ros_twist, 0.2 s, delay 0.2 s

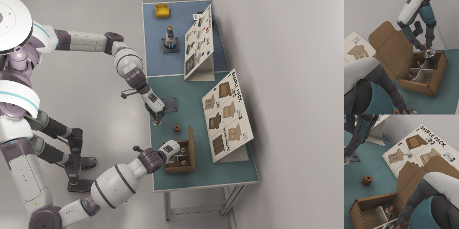R 714 -336 131, 9 7 -99, 77 63 11, 0, tips 21 44 153, 24 69 155, 9 55 79. L 662 -117 142, 7 -7 -99, -75 65 -10, 0, tips 21 -44 153, 24 -69 155, 9 -56 78. Base. Camera 660 -893 1393, 6 53 -84, 100 -10 0

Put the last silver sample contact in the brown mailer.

right_twist: {linear: {x: 0.010, y: 0.002, z: -0.112}, angular: {x: 0.00, y: 0.00, z: 0.00}}
right_gripper: {position: 0.001}
right_thumb: {thumb_x: 0.000, thumb_y: 0.000, thumb_z: 0.000}
right_index: {index_x: 0.000, index_y: 0.000, index_z: 0.000}
right_middle: {middle_x: 0.000, middle_y: 0.000, middle_z: 0.000}
left_twist: {linear: {x: 0.000, y: 0.000, z: 0.000}, angular: {x: 0.00, y: 0.00, z: 0.00}}
left_gripper: {position: 0.000}
left_thumb: {thumb_x: 0.000, thumb_y: 0.000, thumb_z: 0.000}
left_index: {index_x: 0.000, index_y: 0.000, index_z: 0.000}
left_middle: {middle_x: 0.000, middle_y: 0.000, middle_z: 0.000}
cmd_vel: {linear: {x: 0.000, y: 0.000}, angular: {z: 0.00}}
